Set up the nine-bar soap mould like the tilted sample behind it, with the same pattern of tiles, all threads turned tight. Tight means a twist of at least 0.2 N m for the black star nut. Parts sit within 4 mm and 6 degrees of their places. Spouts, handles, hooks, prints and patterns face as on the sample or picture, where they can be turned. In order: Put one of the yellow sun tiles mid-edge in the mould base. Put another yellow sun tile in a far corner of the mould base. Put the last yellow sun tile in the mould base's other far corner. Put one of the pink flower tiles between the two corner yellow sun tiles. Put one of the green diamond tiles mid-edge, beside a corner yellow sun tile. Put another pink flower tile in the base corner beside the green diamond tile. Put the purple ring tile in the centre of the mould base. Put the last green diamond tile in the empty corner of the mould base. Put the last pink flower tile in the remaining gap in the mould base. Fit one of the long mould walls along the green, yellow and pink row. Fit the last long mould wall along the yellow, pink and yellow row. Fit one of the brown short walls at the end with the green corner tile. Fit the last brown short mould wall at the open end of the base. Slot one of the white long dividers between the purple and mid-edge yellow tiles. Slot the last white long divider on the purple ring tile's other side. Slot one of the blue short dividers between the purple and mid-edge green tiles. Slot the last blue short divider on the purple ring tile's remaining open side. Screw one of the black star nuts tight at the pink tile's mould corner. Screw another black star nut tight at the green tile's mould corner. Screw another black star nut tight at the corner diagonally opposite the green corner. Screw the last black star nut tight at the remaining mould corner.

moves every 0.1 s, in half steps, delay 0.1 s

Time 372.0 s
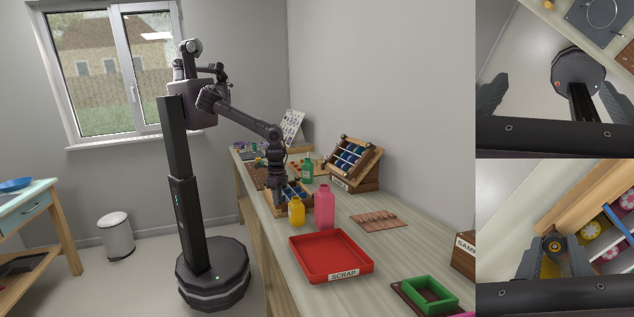C517 R530623477500600500559500581028e470513493 L472539720500600500562500422110e398459710

R498500499500524500500
hold
hold
hold
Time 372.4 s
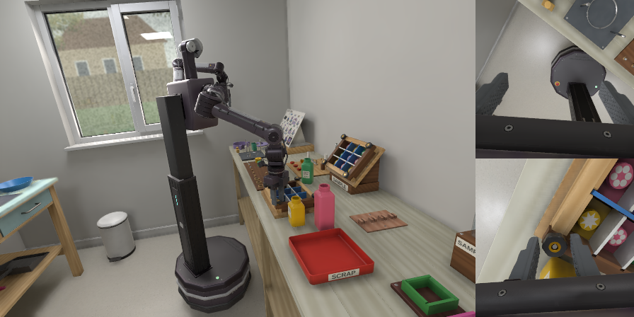C517 R530623477500600500574500567038e468517493 L472539720500600500562500422110e398459710

hold
R497498501
hold
hold
hold
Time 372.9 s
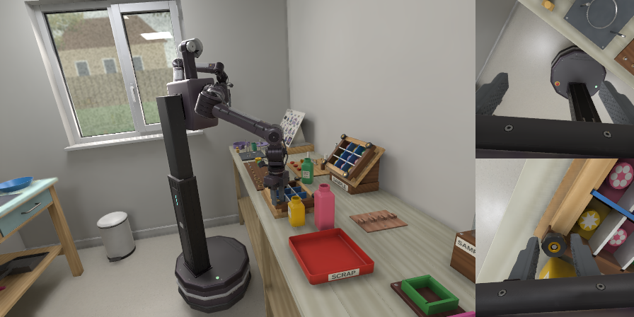C517 R530623477500600500574500568037e468517493 L472539720500600500562500422110e398459710

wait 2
R498498499500452500500
R498498499500406500500
R496498500500390500500
R496498503501390498500
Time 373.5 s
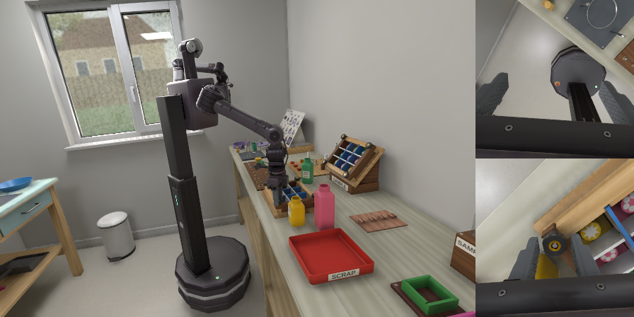C517 R530623477500600500537500593037e470513493 L472539720500600500562500422110e398459710

R497498501500390500500e522464500
R497498501500390500500
R497498501500388500500
R496498500500388500500e533468505
